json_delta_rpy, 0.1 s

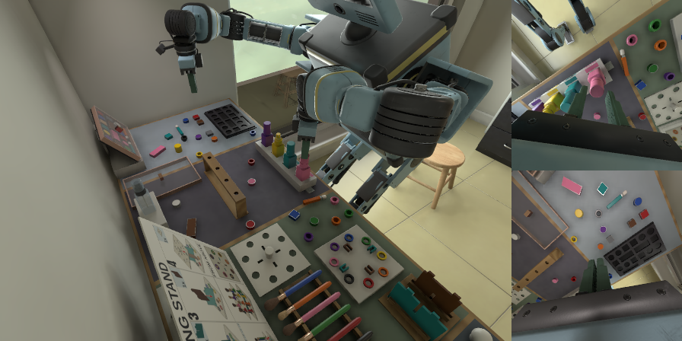R 549 -298 235, 0 1 -100, -34 -94 -1, 4. L 326 80 142, 0 0 -100, 64 77 -1, 34. Base. Camera 728 602 666, -30 -67 -68, -90 43 -3

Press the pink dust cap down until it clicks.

{"right": {"grip": 0.06}, "left": {"position": {"x": -0.1, "y": 0.3, "z": 0.0}}}
